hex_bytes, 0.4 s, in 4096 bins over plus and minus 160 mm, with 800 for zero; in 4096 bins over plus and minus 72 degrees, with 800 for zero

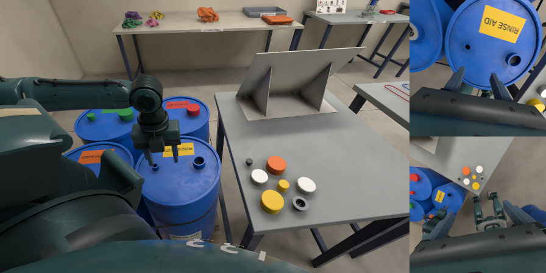R 212 20 242, 0 100 0, 77 0 -64, 110. L -117 408 331, 0 100 0, 99 0 15, 58. Base. Head 40 44. Camera 498, 0 69 72, 100 0 0

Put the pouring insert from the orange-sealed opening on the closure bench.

80080080080080080000092F36B8147FD7FD844790800800800800800
